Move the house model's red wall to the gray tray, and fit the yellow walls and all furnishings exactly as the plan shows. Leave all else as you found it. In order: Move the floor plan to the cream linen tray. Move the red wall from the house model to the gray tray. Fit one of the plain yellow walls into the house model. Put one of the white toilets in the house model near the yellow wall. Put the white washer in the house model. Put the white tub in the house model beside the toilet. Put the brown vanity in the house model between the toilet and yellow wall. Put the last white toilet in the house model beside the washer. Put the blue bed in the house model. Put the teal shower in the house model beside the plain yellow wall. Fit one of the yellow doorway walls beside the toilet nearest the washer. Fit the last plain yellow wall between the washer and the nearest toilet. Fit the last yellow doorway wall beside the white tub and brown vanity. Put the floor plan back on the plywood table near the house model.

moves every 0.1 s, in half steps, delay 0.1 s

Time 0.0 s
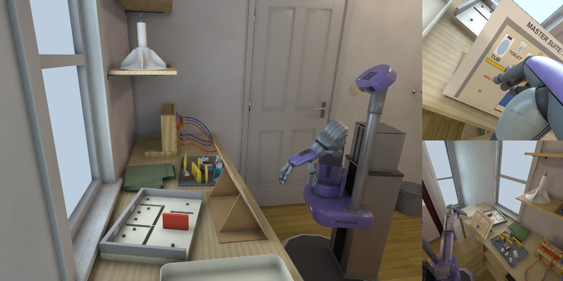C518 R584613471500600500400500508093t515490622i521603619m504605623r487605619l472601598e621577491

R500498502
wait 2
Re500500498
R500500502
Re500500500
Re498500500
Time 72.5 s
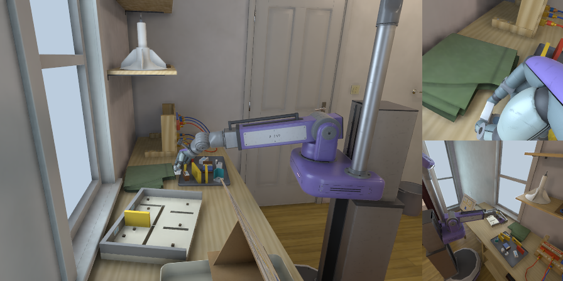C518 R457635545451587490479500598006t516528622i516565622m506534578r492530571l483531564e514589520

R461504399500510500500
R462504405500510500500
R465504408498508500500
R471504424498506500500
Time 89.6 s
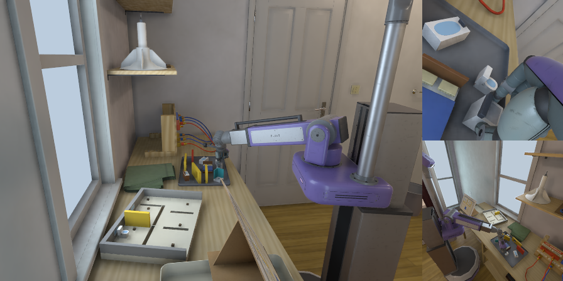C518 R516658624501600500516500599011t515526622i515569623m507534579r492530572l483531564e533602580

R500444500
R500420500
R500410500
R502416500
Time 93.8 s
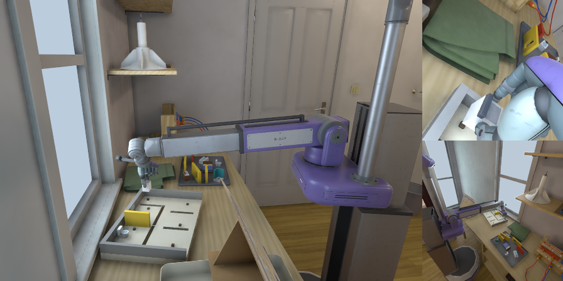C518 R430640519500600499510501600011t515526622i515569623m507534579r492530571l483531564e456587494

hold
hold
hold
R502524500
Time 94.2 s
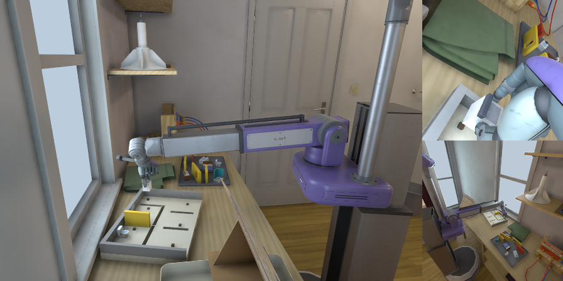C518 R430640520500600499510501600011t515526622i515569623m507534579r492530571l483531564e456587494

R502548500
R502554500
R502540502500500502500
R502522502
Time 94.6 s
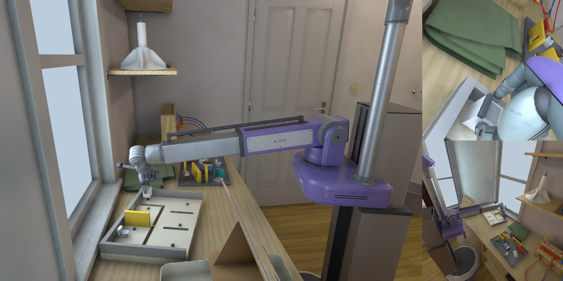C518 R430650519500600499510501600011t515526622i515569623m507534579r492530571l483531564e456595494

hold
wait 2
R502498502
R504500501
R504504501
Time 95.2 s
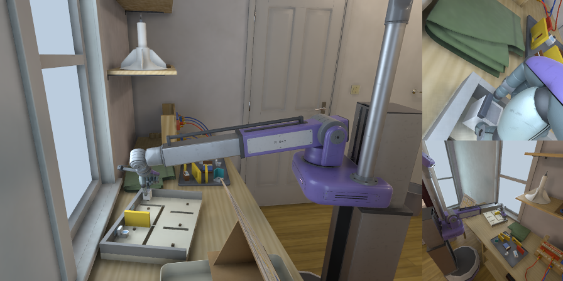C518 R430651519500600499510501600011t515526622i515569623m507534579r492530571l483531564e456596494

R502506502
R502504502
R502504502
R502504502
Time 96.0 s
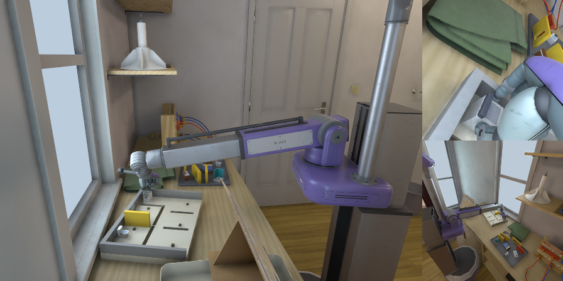C518 R430653519500600499510501600011t515526622i515569623m507534579r492530571l483531564e456599494

Rt501504499i501496500l501500500
Rt500501500i500499500r500500499l501500500
Rt500499500i500501500r500500501l500500501
Rr500500501l500500501
Rt500499500i500501500r499500500
Rt500499500r500500499
R502498502t500497500i500503500
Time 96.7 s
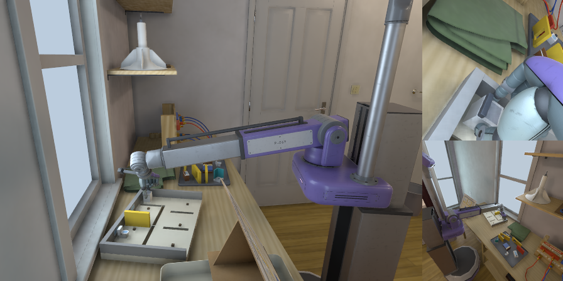C518 R430653519500600499510501600013t515525622i515571623m507534579r492530572l482531564e456599494

Rt500492500i500507500m500501503r500500501l500501502
Rt500492500i500508500m500501505r500501503
Ri500505500m500501505l500501502
Ri500504500m500501504r500501503l500501502
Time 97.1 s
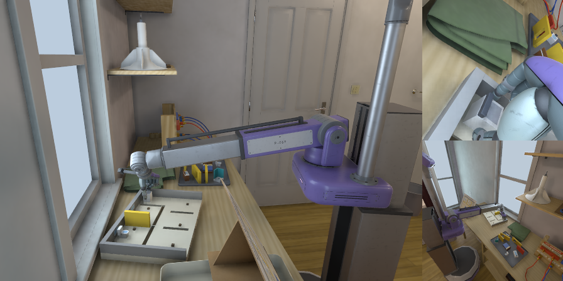C518 R430654519500600499510501600024t515517622i515576623m507535584r492531575l482532566e456599494

Ri500504500m499501503r500501503l500501505
hold
Ri500505500m500501502
hold
hold
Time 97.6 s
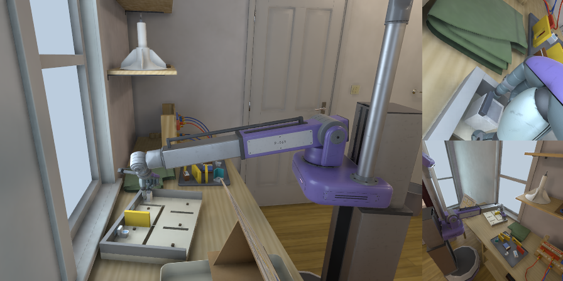C518 R430654519500600499510501600025t515516622i515577623m506536586r492532578l482532570e456599494

Ri500505499
Ri500505499
Ri500505499
hold
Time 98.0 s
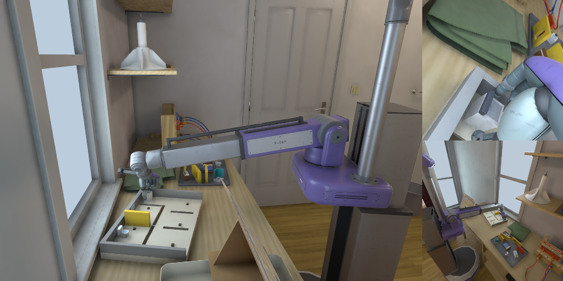C518 R430653519500600499510501600026t515516622i515578623m507536587r492532578l482533570e456599494

R502498500
Ri499505499
R502498498
Ri499504500
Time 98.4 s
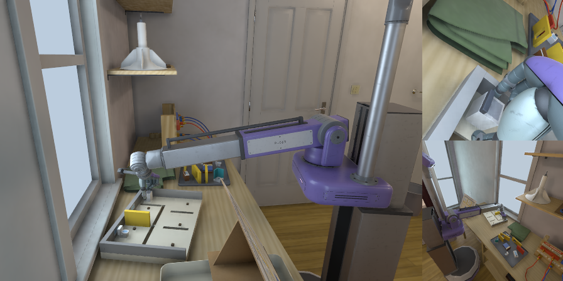C518 R430654519500600499510501600027t515516622i515580622m507536587r492532578l482533570e456599493

R502496498
hold
Ri500501500
R502498502i500499500
hold
Ri500497501
R502498500t500497500i500500501
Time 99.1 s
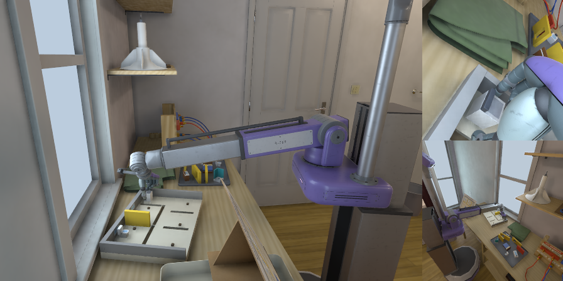C518 R430653518500600499510501600028t515516622i515582622m507536587r492532578l482533570e456599493

R502496498
R501486496
R502470498
R502456502
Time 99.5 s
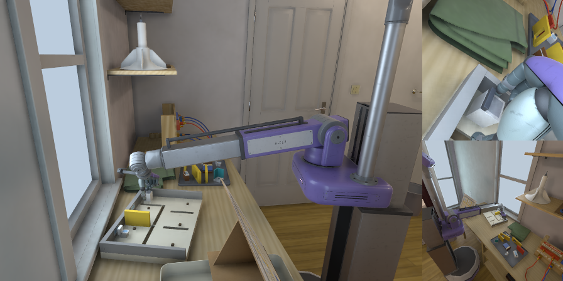C518 R430651517500600499510501600031t515514622i515582623m507536587r492532578l482533570e456596492

R502446502
R502454502
R502476502
hold
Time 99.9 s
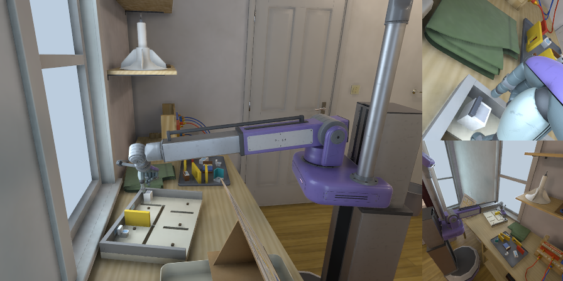C518 R430643517500600499510501600031t515514622i515582623m507536587r492532578l482533570e457590492

hold
hold
R515494528500502500500t500495500i500504500
R527490556t500491500i500508499
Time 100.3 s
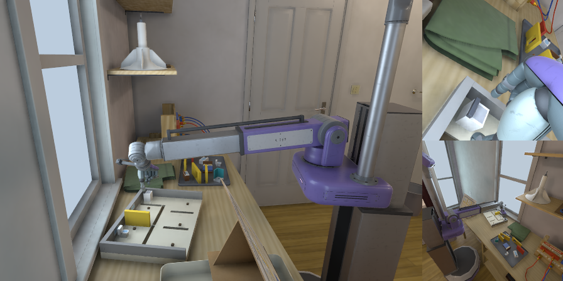C518 R431643519500600499510501599032t515513622i515583623m507536587r492532578l482533570e457589494

R540488583500504500500t500489500i500511499
R546488594500506500500t500491500i500509499
R546488598500508500500
R547488600500506500500
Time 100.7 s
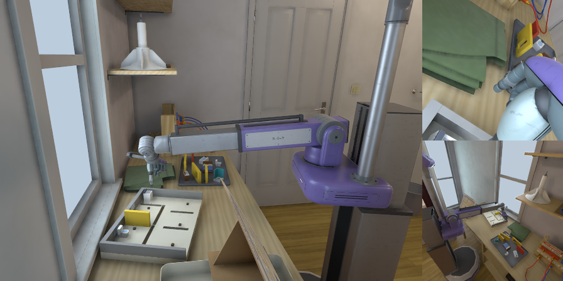C518 R440640540500600499515501599049t515501622i515594621m507536587r492532578l482533570e464587509

R547488600500506500500
R547490600500508500500
R547492600502508500500
R547492600502508500500
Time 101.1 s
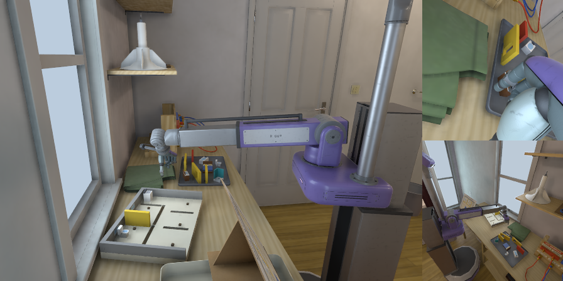C518 R448639558500600499519502598050t514500622i515594621m507536587r492532578l482533570e472586527

R549494599502508500500
R547494600502508500500
R547496600502508500500
R547496600502508500500
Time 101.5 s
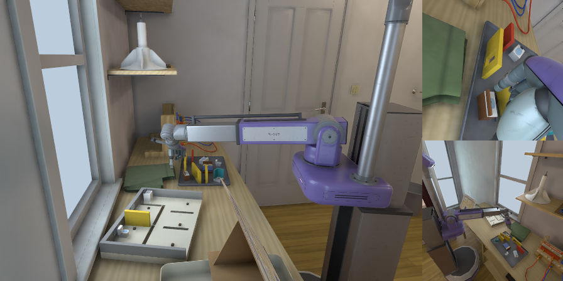C518 R458638578500600499524501597050t514500622i515594621m507536587r492532578l482533570e479585544

R549498599500508500500
R549500599500508500500
R546502598502508500500
R546502598502508500500
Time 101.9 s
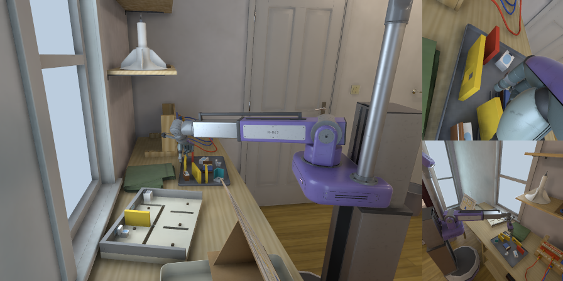C518 R468638601500600499530501595050t514501622i515594621m507536587r492532578l482533570e486585562

R546504598502508500500
R547506600502508500500
R547506600502508500500
R546506598502508500500
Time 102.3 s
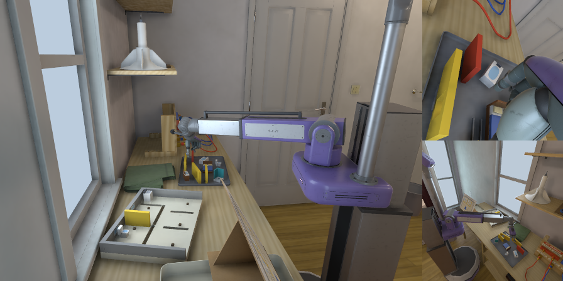C518 R478640622500600499536501593050t514501622i515594621m507536587r492532578l482533570e492587580

R546508596502506500500
R546510596502506500500
R546508594500506500500
R542508586500506500500
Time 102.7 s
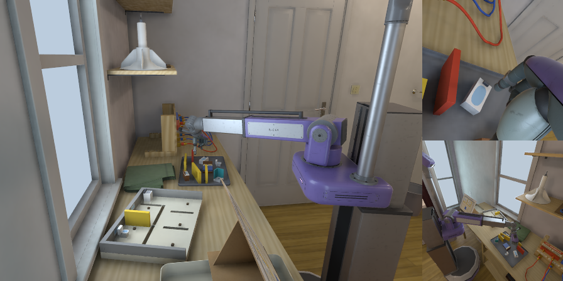C518 R487642642500600499540501592050t514501622i515594621m507536587r492532578l482533570e498589598

R536506573
R527504556502504500500
R515502530
R506500509
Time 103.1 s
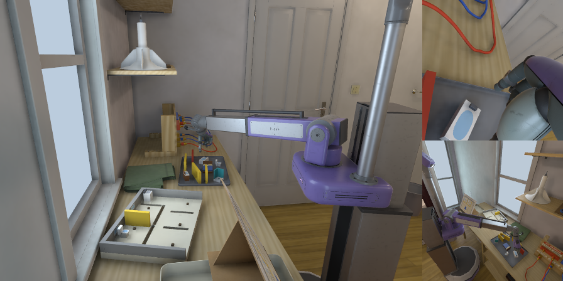C518 R491643652500600499542501591050t514501622i515594621m507536587r492532578l482533570e502590609

hold
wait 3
R499498496
hold
hold
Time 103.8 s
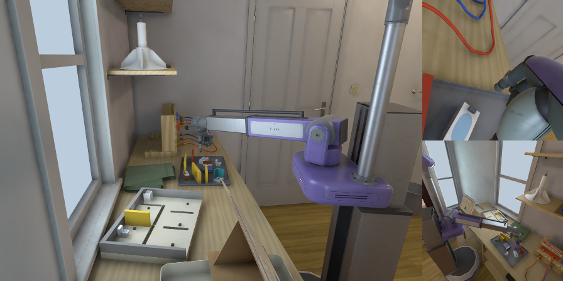C518 R491643651500600500542500591050t514501622i515594621m507536587r492532578l482533570e502590608

hold
R502526500
R502556500
R502574500
